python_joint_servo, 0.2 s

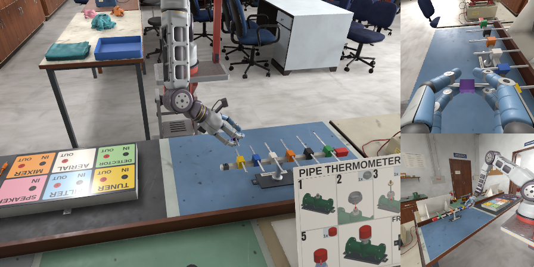R joints 8 48 105 65 59 -57, 749 121 101, 2 78 -62, 100 -4 -2, 20, tips 18 -18 147, 18 18 146, -18 20 147, -18 -20 147. Torso joints 538. Base. Camera 1507 -143 681, -80 14 -59, 18 98 0
arm.servo_j([0.139, 0.845, 1.836, 1.143, 1.030, -1.002])
arm.gripper.move(0.020)
arm.move_thumb(0.018, -0.018, 0.147)
arm.move_index(0.018, 0.018, 0.146)
arm.move_middle(-0.018, 0.020, 0.147)
arm.move_ring(-0.018, -0.020, 0.147)
torso.move(0.538)
base.move(0.000, 0.000, 0.000)

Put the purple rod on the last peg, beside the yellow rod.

arm.servo_j([0.168, 0.885, 1.651, 1.023, 1.104, -0.871])
arm.move_middle(-0.018, 0.012, 0.145)
arm.move_ring(-0.018, -0.013, 0.145)
